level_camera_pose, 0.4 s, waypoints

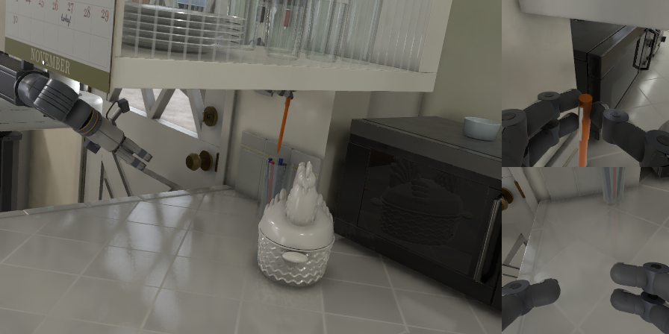R -204 359 1306, 59 54 60, 65 12 -75, 37, tips 0 -28 129, 12 27 130, -12 27 131. L 117 193 1474, 91 33 -24, -28 9 -96, 5, tips 0 11 145, 12 -10 146, -12 -11 147. Camera 1436, 3 26 97, 99 -13 0
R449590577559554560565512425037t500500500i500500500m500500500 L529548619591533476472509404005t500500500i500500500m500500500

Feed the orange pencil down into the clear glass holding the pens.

L530549618591533476472509404000t500491496i500507497m500508497
